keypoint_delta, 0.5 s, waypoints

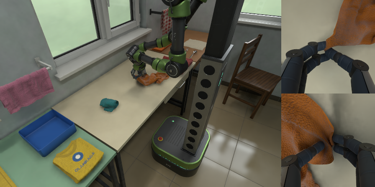R -9 815 1298, 1 100 0, -58 1 82, 16, tips 0 -15 143, 12 17 145, -12 17 145. L -55 724 1123, -25 95 18, 96 23 15, 0, tips 0 3 141, 12 -8 145, -12 -2 143. Base. Camera 979, -2 62 78, 100 3 0

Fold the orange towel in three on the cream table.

R503501495491500514509500488t500518493i500484496m500484495 L500500500t500484490i500518491m500511494 B500500500
